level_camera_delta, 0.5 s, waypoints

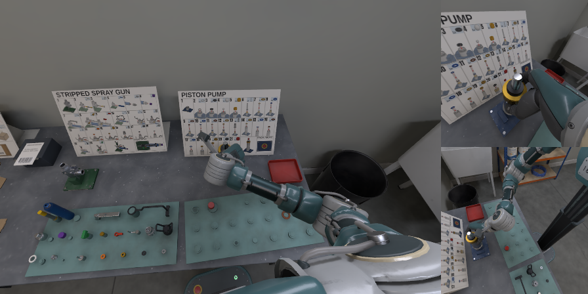R 17 637 407, -28 87 40, 81 0 59, 37, tips 16 21 124, 24 73 125, 7 74 125, -10 40 60, -21 40 55. Base. Head -15 55. Camera 784, 0 82 57, 100 0 0

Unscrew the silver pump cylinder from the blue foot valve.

R502500502499388502485t503543482i498480494m499478492r500502496l500501496 B500500500 E500500
